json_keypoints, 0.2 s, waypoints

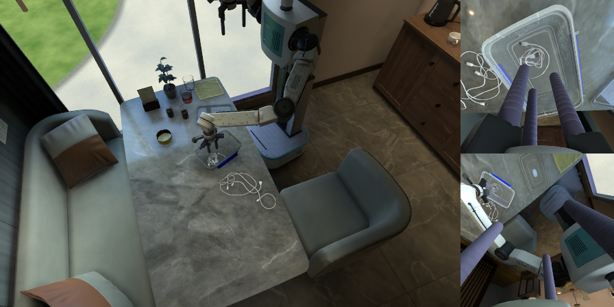R 427 37 1432, 0 0 -100, 0 -100 0, 116. L 715 261 881, 0 0 -100, 0 -100 0, 43. Camera 1035 1133 2218, -25 -49 -84, -86 51 -5
{"right": {"points": [426.8, 37.5, 1551.6, 426.5, 105.3, 1431.5, 426.5, -30.7, 1431.7]}, "left": {"points": [714.4, 261.1, 1000.7, 714.7, 229.7, 880.7, 714.7, 292.4, 880.7]}}

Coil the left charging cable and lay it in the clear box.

{"right": {"points": [426.8, 37.3, 1551.5, 426.6, 105.3, 1431.5, 426.6, -30.7, 1431.6]}, "left": {"points": [714.4, 260.9, 1000.1, 714.4, 229.6, 880.0, 714.5, 292.3, 880.1]}}
